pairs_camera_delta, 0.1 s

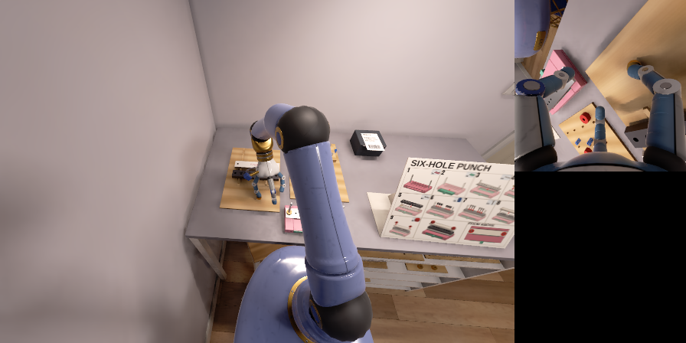R 57 90 761, 18 91 38, -11 -36 93, 87, tips 0 -50 147, 47 26 148, -44 25 147. Base. Head 5 52. Camera 703, 0 -62 -78

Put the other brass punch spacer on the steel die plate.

position x=+0 y=+0 z=+0 rotation rx=-0.1 ry=+0.1 rz=-0.2 grip=-1 thumb thumb_x=+0 thumb_y=+0 thumb_z=-1 index index_x=-2 index_y=-1 index_z=+0 middle middle_x=+1 middle_y=+1 middle_z=+0 | base forward=+0 left=+0 turn_left=+0.0 | head pan=+0.0 tilt=-0.1
